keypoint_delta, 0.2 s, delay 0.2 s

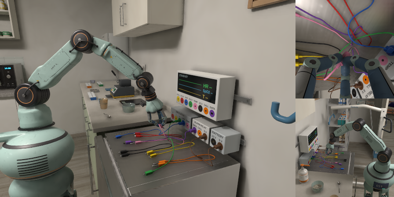R 68 372 934, 33 94 10, 90 -34 26, 4, tips 0 -13 146, 3 2 141, -11 8 146. Base. Camera 483, 0 24 97, 100 0 0

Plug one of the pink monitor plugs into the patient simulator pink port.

R504515503546478530536476511t500506497i501500501m506491496 B500500500
